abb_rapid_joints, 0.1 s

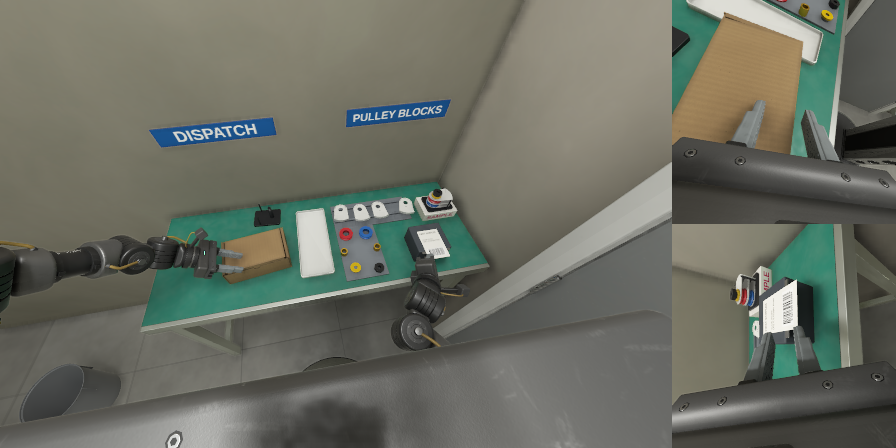R joints -12 14 -35 115 78 -35 -130, 407 -359 119, 69 -53 -49, -66 -19 -73, 24. L joints 69 44 -123 75 -4 35 -124, 513 246 95, 6 -78 -62, -98 -15 11, 46. Torso joints 898. Base. Head -9 54. Camera 118 -14 784, 58 -9 -81, -15 -99 0
T_ROB_R: MoveAbsJ [-11.5,14.2,-34.7,114.7,78.5,-35.5,-130.4], vmax, fine, tool0;
T_ROB_R: g_MoveTo 24.1;
T_ROB_L: MoveAbsJ [68.9,44.5,-123.0,75.3,-4.4,35.3,-123.7], vmax, fine, tool0;
T_ROB_L: g_MoveTo 45.6;
Set_torso [897.7];
Set_base [0.0,0.0,0.0];
Set_head [-8.9,54.0];

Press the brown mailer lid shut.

T_ROB_R: MoveAbsJ [-12.6,10.5,-24.4,112.7,74.7,-35.3,-126.0], vmax, fine, tool0;
T_ROB_L: MoveAbsJ [68.0,43.5,-123.1,73.6,-5.2,35.8,-122.5], vmax, fine, tool0;
T_ROB_L: g_MoveTo 45.7;
Set_torso [896.5];
Set_base [-0.1,0.0,0.0];
